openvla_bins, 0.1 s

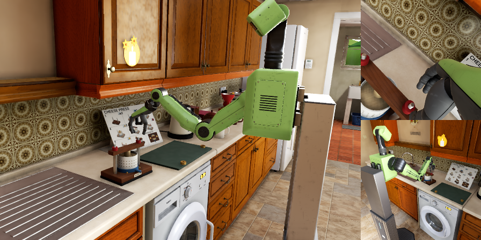R -212 58 1489, -4 97 23, -93 -12 35, 45, tips 15 17 124, 24 77 125, 6 77 125, -10 40 66. Base. Camera 605, 4 -97 -22

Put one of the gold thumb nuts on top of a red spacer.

135 130 137 129 136 132 121 128 128 128 128 128 128 128 128 128 128 128 128 128 128 128
